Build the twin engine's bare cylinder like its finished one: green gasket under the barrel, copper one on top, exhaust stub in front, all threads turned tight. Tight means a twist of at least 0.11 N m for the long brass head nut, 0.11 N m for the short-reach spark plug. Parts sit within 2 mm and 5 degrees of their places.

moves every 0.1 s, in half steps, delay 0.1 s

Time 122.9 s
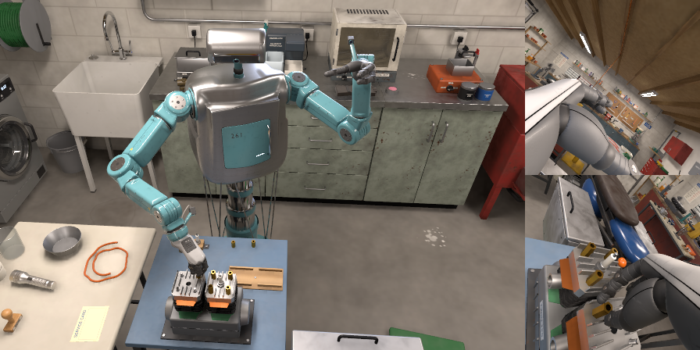C539 R448764450499600500566500425000t506539624i526553625m507545570e382718519 L554623502420495440441527577096t515512623i521394624m504394625e584704565

Rt509506499i495493498
Rt509506499i496494497
Rt510507498
Rt510508497i496493496
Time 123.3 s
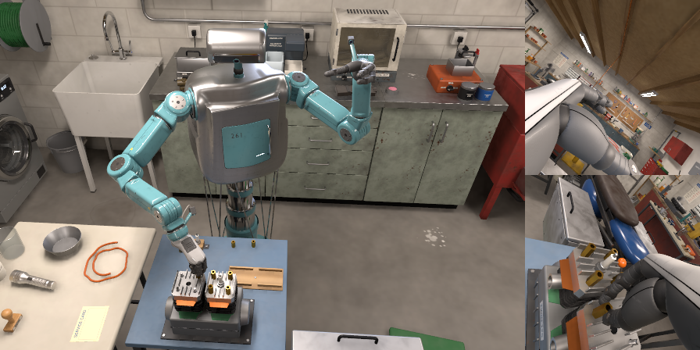C539 R448764450500600500566500425000t507537624i523555625m507545570e382718519 L554623502420495440441527577096t515512623i521394624m504394625e584704565

Rt510509496i496492496
Rt510510496i496491496
Rt509511496
Rt508512496
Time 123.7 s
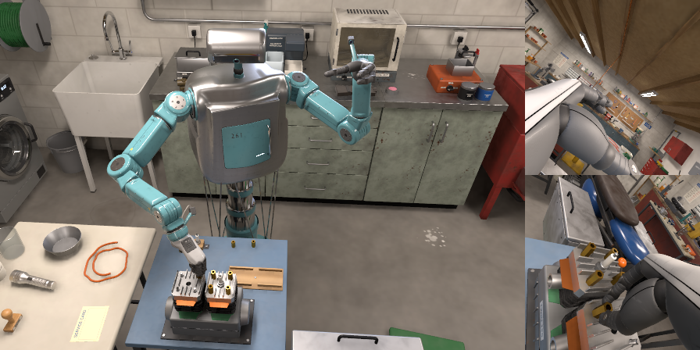C539 R448764449499600500566500425002t513534624i518558625m507545570e382718519 L554623502420495440441527577096t515512623i521394624m504394625e584704565

hold
Rt502498500i498503500
Rt502495500i498505500
Rt500496500i500505500
